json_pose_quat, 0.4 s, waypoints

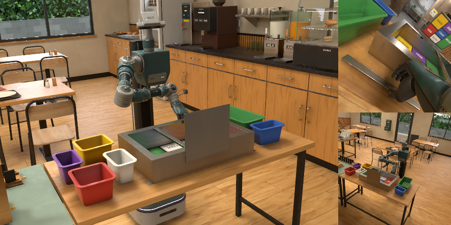R 405 15 51, -1 2 -100, 100 3 -1, 32, tips 15 23 125, 21 70 125, 3 70 125, -13 71 122, -28 73 110. Base. Camera 2042 -1043 756, -82 48 -31, 52 85 -4
{"arm": {"position": [0.405, 0.015, 0.051], "rotation": [0.010, -0.695, -0.719, -0.006], "gripper": 0.032, "thumb": [0.015, 0.023, 0.125], "index": [0.021, 0.070, 0.125], "middle": [0.003, 0.070, 0.125], "ring": [-0.013, 0.071, 0.122], "little": [-0.028, 0.073, 0.110]}, "base": [0.000, 0.000, 0.000]}

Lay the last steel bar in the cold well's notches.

{"arm": {"position": [0.407, 0.024, 0.025], "rotation": [0.018, -0.691, -0.722, -0.017], "thumb": [0.015, 0.024, 0.125], "ring": [-0.013, 0.070, 0.122], "little": [-0.028, 0.072, 0.110]}}
